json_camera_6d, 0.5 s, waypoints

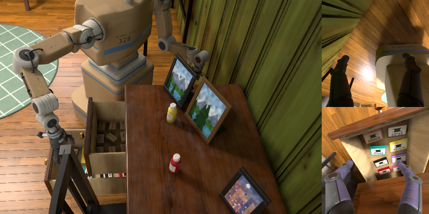R -418 207 1319, 8 68 73, 22 -73 65, 108, tips 0 -63 146, 0 62 147. L 189 -143 1862, -18 58 80, -64 55 -54, 126, tips 0 75 146, 0 -74 147. Camera 1709, 8 -65 -76
{"right": {"position": [-0.418, 0.207, 1.319], "rotation": [-0.971, -0.109, 0.211, 0.222, -0.727, 0.650], "gripper": 0.108, "thumb": [0.000, -0.063, 0.146], "index": [0.000, 0.062, 0.147]}, "left": {"position": [0.189, -0.143, 1.862], "rotation": [0.749, 0.606, -0.268, -0.638, 0.549, -0.539], "gripper": 0.126, "thumb": [0.000, 0.075, 0.146], "index": [0.000, -0.074, 0.147]}}

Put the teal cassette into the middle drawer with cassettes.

{"done": true}
